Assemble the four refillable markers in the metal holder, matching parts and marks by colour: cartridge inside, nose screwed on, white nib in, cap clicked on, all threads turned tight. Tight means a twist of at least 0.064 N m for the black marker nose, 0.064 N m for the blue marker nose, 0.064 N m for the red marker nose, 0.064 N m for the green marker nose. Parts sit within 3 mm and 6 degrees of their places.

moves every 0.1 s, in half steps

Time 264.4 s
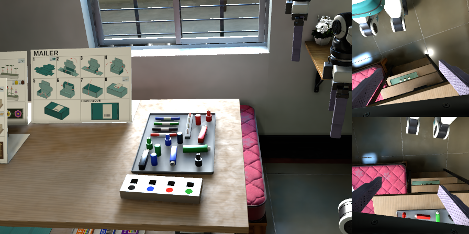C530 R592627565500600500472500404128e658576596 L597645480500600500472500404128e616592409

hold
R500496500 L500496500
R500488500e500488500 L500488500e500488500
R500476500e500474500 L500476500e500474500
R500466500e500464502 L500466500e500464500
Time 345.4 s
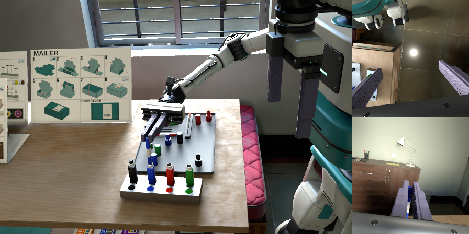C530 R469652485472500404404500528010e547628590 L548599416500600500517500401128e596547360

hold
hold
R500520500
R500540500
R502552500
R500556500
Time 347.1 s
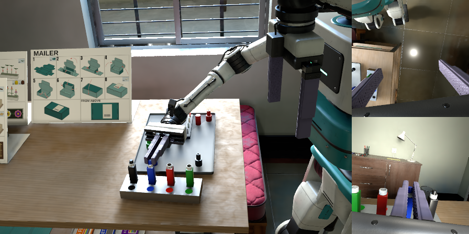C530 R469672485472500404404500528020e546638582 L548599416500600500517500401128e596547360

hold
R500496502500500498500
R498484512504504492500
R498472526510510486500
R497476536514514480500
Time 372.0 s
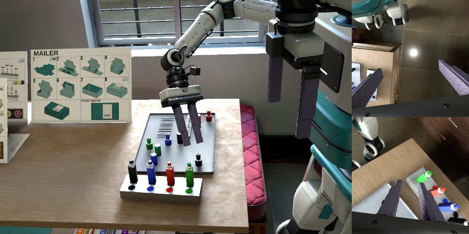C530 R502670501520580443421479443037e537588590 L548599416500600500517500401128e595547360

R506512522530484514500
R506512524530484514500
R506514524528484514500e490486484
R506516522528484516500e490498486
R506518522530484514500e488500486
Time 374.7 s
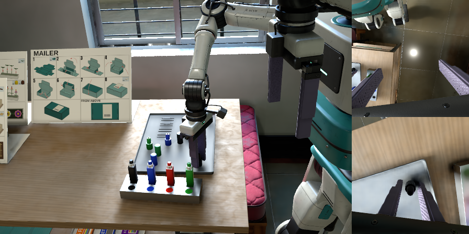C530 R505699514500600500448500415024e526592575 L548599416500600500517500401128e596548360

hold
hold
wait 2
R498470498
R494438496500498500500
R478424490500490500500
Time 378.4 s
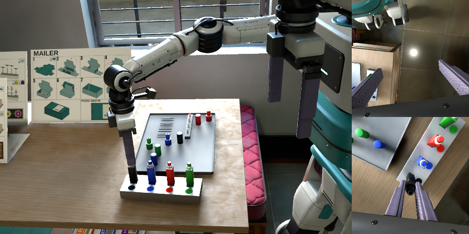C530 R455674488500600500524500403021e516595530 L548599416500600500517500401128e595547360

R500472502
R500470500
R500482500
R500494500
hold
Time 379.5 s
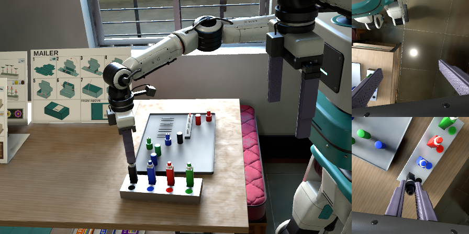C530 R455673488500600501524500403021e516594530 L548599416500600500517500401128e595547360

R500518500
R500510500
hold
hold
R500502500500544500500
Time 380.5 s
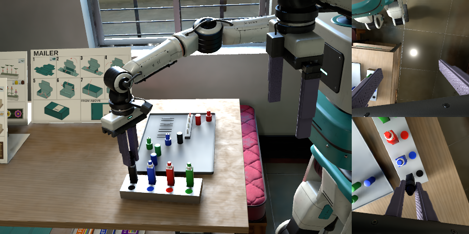C530 R455675488500600500428500430021e516595530 L548599416500600500517500401128e595547360

R500502500500606500500
R500502502502606500500e500492492 Le500500500
R500502502502606500500
R500502502502606500500
R500502502500606500500
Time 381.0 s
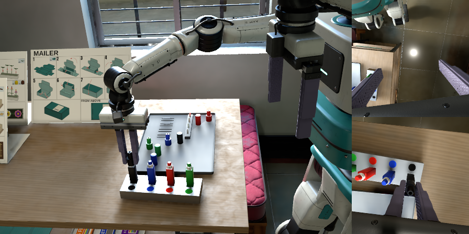C530 R455675488500600500403500524021e516594529 L548599416500600500517500401128e595547360

R500502502500600500500
R502502500502574498500
R502502500502548498500
R502502500502538500500
R502502502500536500500
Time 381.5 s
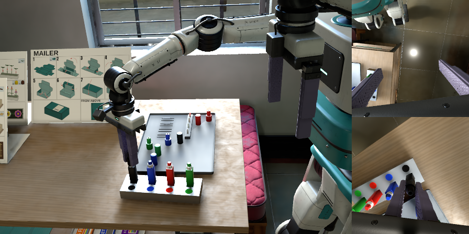C530 R455675488500600500432500574021e516593529 L548599416500600500517500401128e595547360

R500502502500534498500
R500502502500534498500
R502502500502534500500
R502502500502534500500
R502502500500534498500
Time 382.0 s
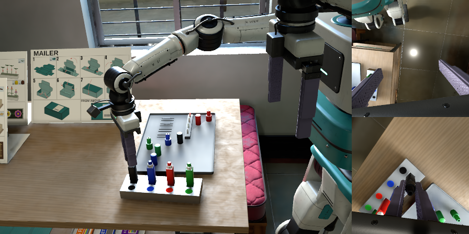C530 R455675488500600500460500592021e516593529 L548599416500600500517500401128e595547360

R500502500500534498500
R502502500502536500500
R502502500502540500500
R502502502500564498500
R500502502500590498500
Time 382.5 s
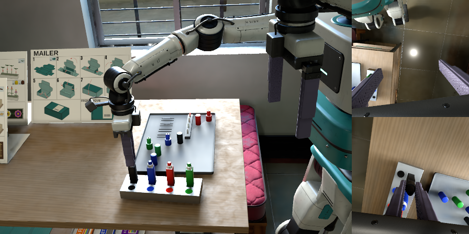C530 R455675488500600500508500600021e516593528 L548599416500600500517500401128e595547360

R502502500500602500500e502492492
R502502500502600500500 Le504498502
R502502500502576500500
R500502500500550498500
R502502500500536498500
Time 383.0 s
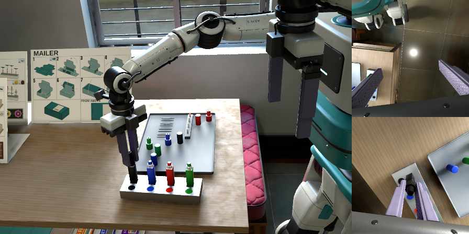C530 R455675488500600500572500569021e517591527 L548599416500600500517500401128e596547360

R502502500500534500500
R502502500500534500500
R500502500500540498500
R500502500500564498500
R502502500500590500500e496508506
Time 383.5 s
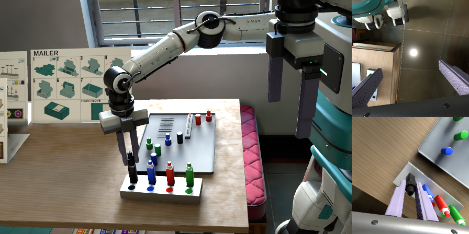C530 R455675488500600500596500528021e517590526 L548599416500600500517500401128e596547360

R502502500500602500500
R500502500500606500500
R500502500500606498500
R500502500500598500500
R500502500500560500500
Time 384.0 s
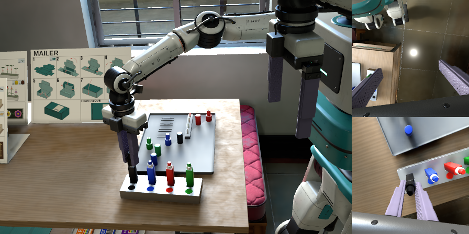C530 R455675488500600500579500439021e517590527 L548599416500600500517500401128e596547360

R500502500500520500500
hold
hold
R500502500500500500510
R500502500500500500509
hold
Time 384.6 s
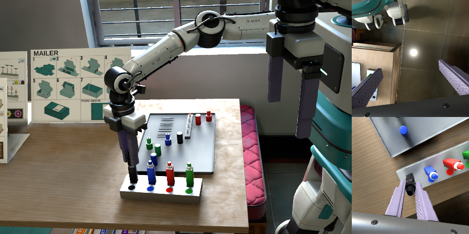C530 R455675488500600500576500435021e517590527 L548599416500600500517500401128e596547360

hold
R498500500500490500500
R498498500500454500500
R500500500500414500500
R500500500500396500500
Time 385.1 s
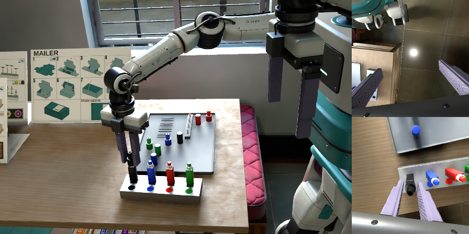C530 R455676488500600500594500465030e517591527 L548599416500600500517500401128e596547360

R500500500498392498500
R500500500500392498500
R500500500500392500500
R500500498498392500500
R500500500498394500500
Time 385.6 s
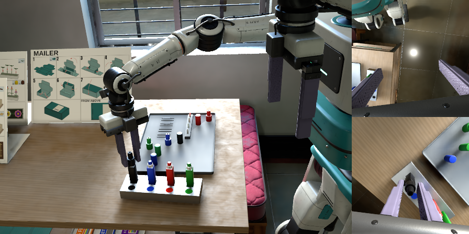C530 R455675488501600500578499562030e516593528 L548599416500600500517500401128e596547360

R500500500500394500500
R500500500500392500500
R500500500498392500500
R498500500498392500500
R498500500498392500500
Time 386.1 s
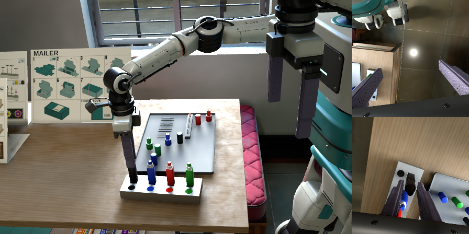C530 R455675488501600500487500599030e516594528 L548599416500600500517500401128e596547360

R500500500500392500500
R500500502500394500500
R502502500498394500500
R500502500498392500500
R500500500500392500500
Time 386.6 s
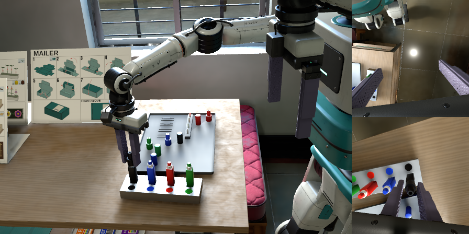C530 R455676488500600500408500540030e516595529 L548599416500600500517500401128e596547360

R500498498500392500500
R500500500500392500500
R500500500500394498500e500498498
R500500500500394498500
R498498498498392500500
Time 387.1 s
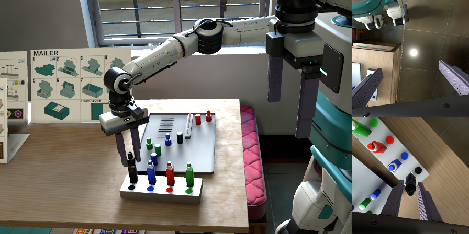C530 R455675488501600501418501442030e516596529 L548599416500600500517500401128e596547360

R500500500498392500500
R500500502500392500500
R500502500500392500500
R500502500500394500500
R500500500500400500500
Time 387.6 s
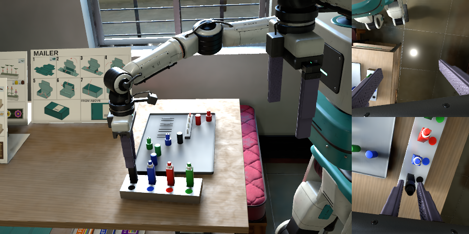C530 R455676488500600500507500400030e516597530 L548599416500600500517500401128e596547360

R500500500500438500500
R502500500500480500500
hold
R500500500500500500470
R498500500
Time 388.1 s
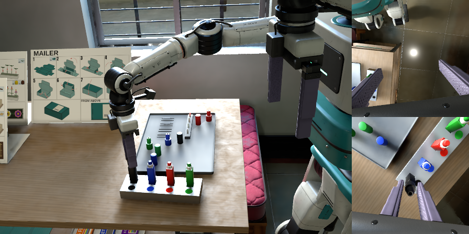C530 R455675488500600500534500406030e516597530 L548599416500600500517500401128e596547360

R500500500
hold
hold
hold
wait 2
R500500500500546500500
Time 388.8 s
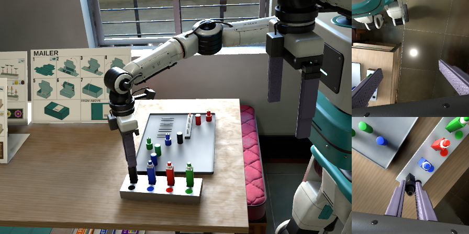C530 R455676488500600500534500406021e516597530 L548599416500600500517500401128e596547360

R500500500500592500500
R500500500502608500500
R500500500502608500500
R500500502500608500500e500492496 Le500500498
R500500502500608500500
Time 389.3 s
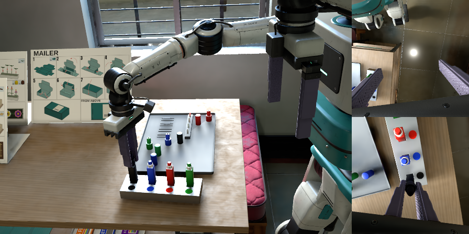C530 R455676488501600500442500418021e516596530 L548599416500600500517500401128e596547360

R500500502502608500500
R500500500502608500500
R500500500502608500500
R500500502502608500500
R500500502502608500500
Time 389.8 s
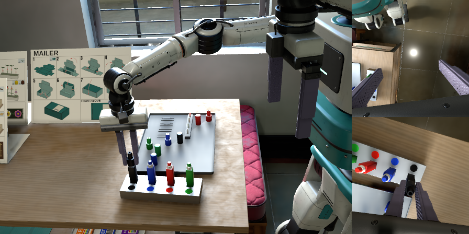C530 R455676488501600500400501508021e516596529 L548599416500600500517500401128e596547360

R502500502502610500500
R502500502502610500500
R500500502502608500500
R500500500502608500500
R502500500502608500500e500492492 Le500500500
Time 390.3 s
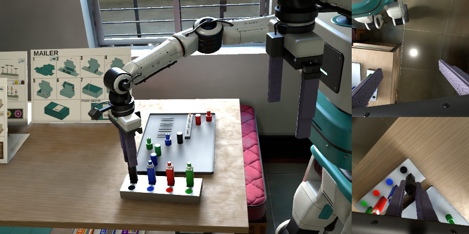C530 R455676488500600500456500590021e516595529 L548599416500600500517500401128e596547360

R502500500502608500500
R502500500500608500500
R502500500500608498500
R500500500500608498500
R502500500502610500500
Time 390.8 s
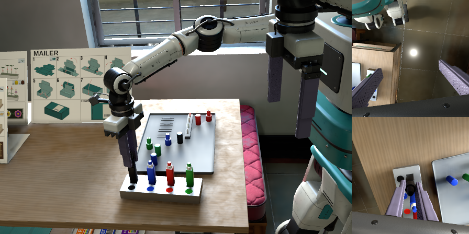C530 R455676488501600500555500584021e516594528 L548599416500600500517500401128e596547360

R502500500502608500500
R502500500500608500500
R502500500500610500500
R500500500500608498500
R500500500500608498500
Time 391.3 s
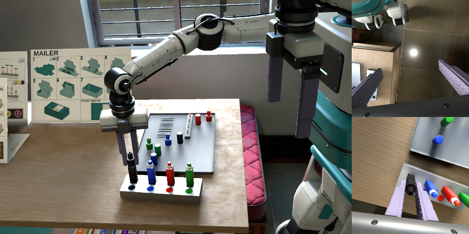C530 R455676488500600500600500495021e516593528 L548599416500600500517500401128e596547360

R502500500500608500500e500488494
R502500500500600500500
R500500500500562500500
R500500500500522500500
hold
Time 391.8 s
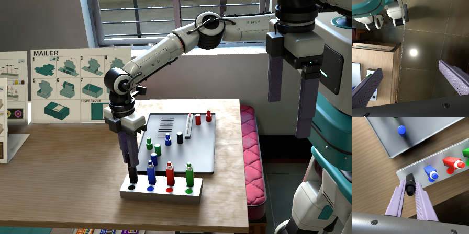C530 R455676488500600500574500432021e517591527 L548599416500600500517500401128e596548360

hold
R500500500500500500510
R500500500500500500509
hold
hold
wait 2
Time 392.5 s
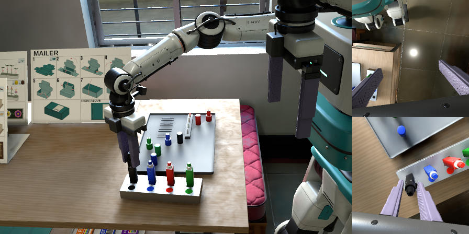C530 R455676488500600500574500432030e517591527 L548599416500600500517500401128e596548360

R500500500500492500500
R500500500500454500500
R500500500500414498500
R500500500500396500500
R500500500500394500500
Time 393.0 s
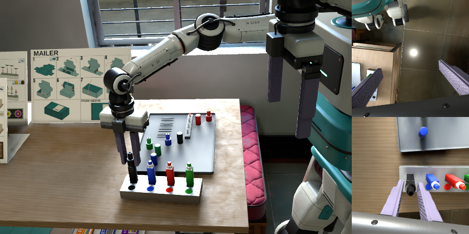C530 R455676488501600500598499480030e517592527 L548599416500600500517500401128e596548360

R500500502500392500500
R500500498498392500500
R500500500498392500500
R500500500500392500500
R500500500500394500500
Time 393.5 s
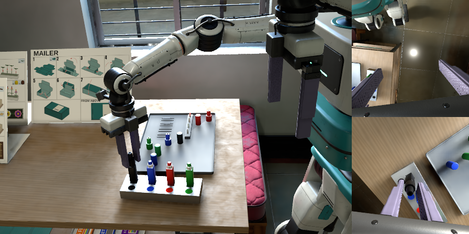C530 R455676488501600500567500574030e516593528 L548599416500600500517500401128e596548360

R500500500500394500500
R500500500500392500500
R498500500498392500500
R500500500498392500500
R500500502500392500500
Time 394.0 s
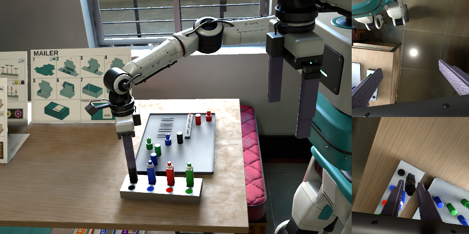C530 R455676488501600500471500596030e516595529 L548599416500600500517500401128e596548360

R500500500500392500500e500496496
R500500500500394500500
R500500500498394500500
R500502500498392498500
R500500500500392500500
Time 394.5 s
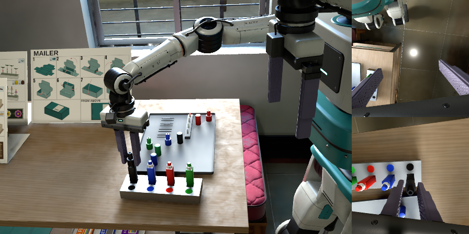C530 R455676488501600500403501525030e516595529 L548600416500600500517500401128e596547360

R500500498500392500500
R500500500500392500500
R500500500500394500500
R500500500500394500500
R500500500498392498500
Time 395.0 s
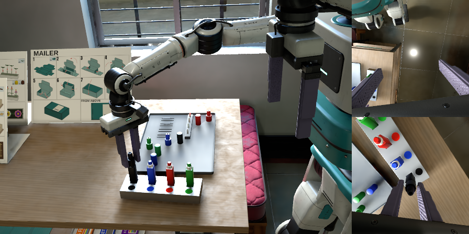C530 R455676488500600500428500430030e516596530 L548599416500600500517500401128e596547360

R500500500500392498500
R500500500500392500500
R502500498500392500500
R500500502500400500500
R500500500500438500500
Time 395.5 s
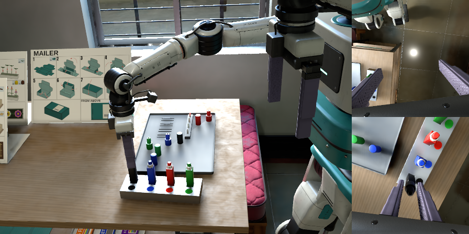C530 R455676488500600500521500402030e516597530 L548599416500600500517500401128e596547360

hold
R500500500500498500500
R500500500500500500470
hold
hold
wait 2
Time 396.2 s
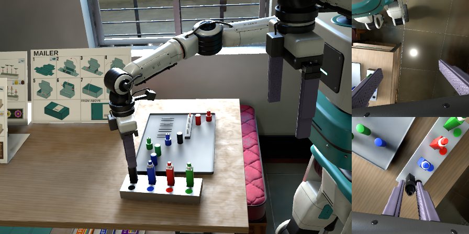C530 R455676488500600500530500405022e516597530 L548599416500600500517500401128e596547360

hold
hold
hold
R500500500500546500500
R500500500500592500500
R500500500500606500500
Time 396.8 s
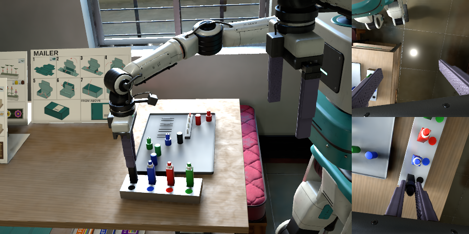C530 R455676488500600500486500401021e516597530 L548599416500600500517500401128e596547360

R500500500500608500500
R500500502500608500500e500492494 Le500500500
R500500502502608500500
R500500502502608500500
R500500502502606500500
